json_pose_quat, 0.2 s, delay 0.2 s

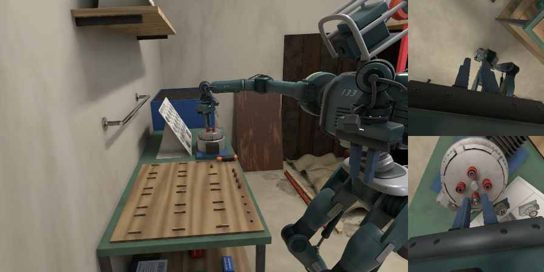R 486 -568 149, -1 1 -100, 71 71 0, 21. L 298 361 266, -1 0 -100, 30 -95 -1, 21. Base. Camera 703 823 536, -13 -94 -30, -99 16 -5
{"right": {"position": [0.486, -0.568, 0.149], "rotation": [0.005, -0.382, -0.924, -0.002], "gripper": 0.021}, "left": {"position": [0.298, 0.361, 0.266], "rotation": [0.002, -0.988, -0.152, 0.003], "gripper": 0.021}, "base": [0.000, 0.000, 0.000]}

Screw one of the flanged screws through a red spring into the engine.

{"right": {"rotation": [-0.001, 0.100, -0.995, -0.005]}}
